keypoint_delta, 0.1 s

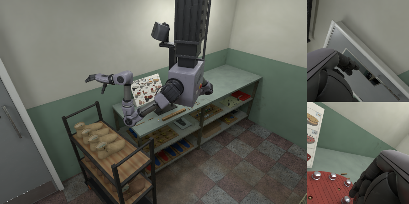R 197 1013 1780, 4 94 34, 26 -34 90, 0, tips 21 44 80, 20 47 125, 5 43 75, -11 40 66, -27 38 59. L -396 559 1089, -65 75 8, 70 64 -32, 96, tips 15 12 123, 26 -105 124, 5 -106 125, -16 -106 122, -40 -102 103. Base. Camera 1232, -2 54 84, 100 3 0

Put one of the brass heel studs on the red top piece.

R500498500t501500500i500501500m500500500r500500501l500500500
